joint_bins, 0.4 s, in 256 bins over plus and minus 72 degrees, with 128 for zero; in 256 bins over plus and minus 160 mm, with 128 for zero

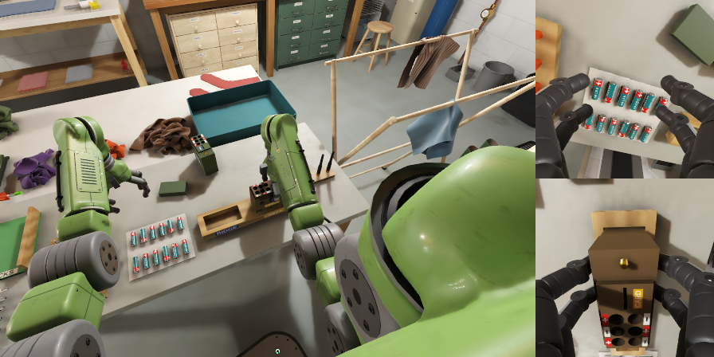R joints 18 -9 65 54 128 140 -61, 495 -328 946, 1 2 -100, -98 18 0, 47, tips 18 -31 146, 18 32 146, -18 32 146, -18 -31 146. L joints -11 58 -2 46 135 128 -119, 682 83 990, 0 0 -100, 11 -99 0, 71, tips 18 44 147, 18 -43 146, -18 -43 146, -18 44 146. Torso joints 780. Base. Camera 99 -42 1620, 52 -34 -79, -54 -84 0

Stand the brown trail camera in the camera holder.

128 128 127 128 129 127 129 68 128 109 135 128 155 140 128 156 140 128 101 140 128 128 128 128 128 128 128 145 128 128 128 128 128 128 128 128 128 128 128 128 128 128 128 128
